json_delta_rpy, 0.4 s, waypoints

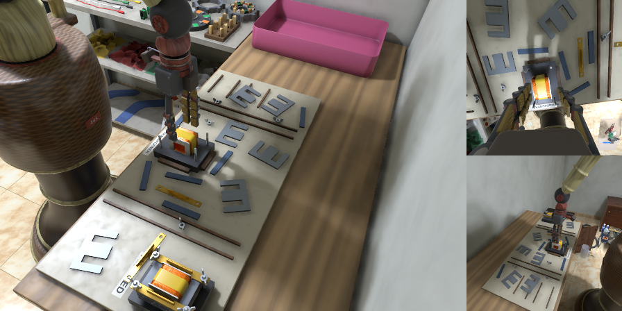R 512 -1 121, 0 0 -100, -11 -99 -1, 60. Base. Camera 875 -547 692, -26 64 -72, 91 41 4

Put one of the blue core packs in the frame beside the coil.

{"arm": {"position": {"x": 19.3, "y": -39.3, "z": -0.7}, "rotation": {"roll": 0.0, "pitch": 0.1, "yaw": -33.1}, "grip": 0.76}}
